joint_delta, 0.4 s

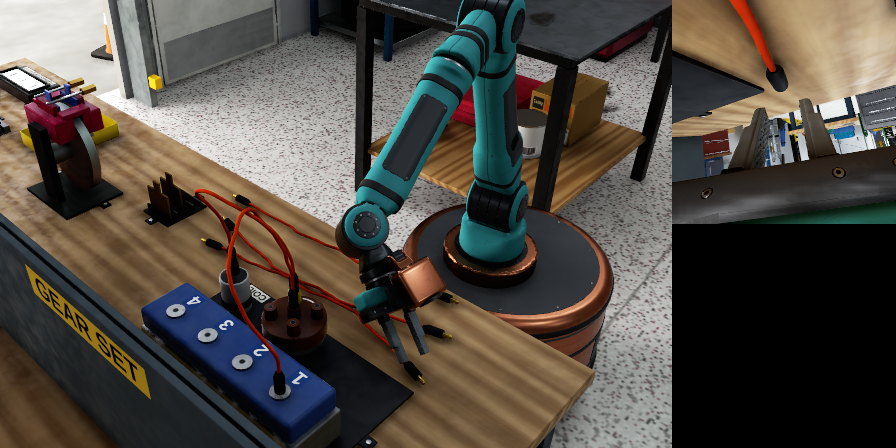R joints -35 16 103 61 51 -99, 624 578 49, -9 77 -63, -99 -11 0, 31. Camera 1065 1336 929, -30 -76 -58, -93 38 -1

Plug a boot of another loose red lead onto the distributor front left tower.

R502516516530493456500
